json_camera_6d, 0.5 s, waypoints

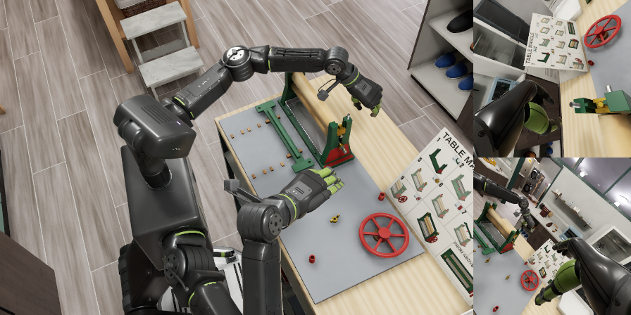R 161 84 937, 34 31 89, 62 -78 3, 96, tips 15 -12 123, 21 106 124, 4 106 125, -13 107 122, -28 104 102. L 413 -150 1363, 29 33 90, -75 -50 43, 18, tips 15 -23 125, 15 -70 126, 7 -43 74, -10 -40 66, -21 -39 59. Base. Camera 1310, -11 -56 -82
{"right": {"position": [0.161, 0.084, 0.937], "rotation": [-0.708, -0.540, 0.455, 0.621, -0.783, 0.035], "gripper": 0.096, "thumb": [0.015, -0.012, 0.123], "index": [0.021, 0.106, 0.124], "middle": [0.004, 0.106, 0.125], "ring": [-0.013, 0.107, 0.122], "little": [-0.028, 0.104, 0.102]}, "left": {"position": [0.413, -0.150, 1.363], "rotation": [-0.590, 0.800, -0.106, -0.753, -0.499, 0.428], "gripper": 0.018, "thumb": [0.015, -0.023, 0.125], "index": [0.015, -0.070, 0.126], "middle": [0.007, -0.043, 0.074], "ring": [-0.010, -0.040, 0.066], "little": [-0.021, -0.039, 0.059]}, "base": [0.000, 0.000, 0.000]}

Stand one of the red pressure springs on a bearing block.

{"right": {"position": [0.161, 0.085, 0.937], "rotation": [-0.707, -0.541, 0.455, 0.621, -0.783, 0.034], "gripper": 0.096, "thumb": [0.015, -0.012, 0.123], "index": [0.021, 0.106, 0.124], "middle": [0.004, 0.106, 0.125], "ring": [-0.013, 0.107, 0.122], "little": [-0.028, 0.104, 0.102]}, "left": {"position": [0.461, 0.039, 1.360], "rotation": [-0.451, 0.870, -0.198, -0.860, -0.364, 0.356], "gripper": 0.018, "thumb": [0.015, -0.023, 0.125], "index": [0.016, -0.070, 0.126], "middle": [0.007, -0.044, 0.073], "ring": [-0.010, -0.041, 0.065], "little": [-0.021, -0.039, 0.060]}, "base": [0.000, 0.000, 0.000]}
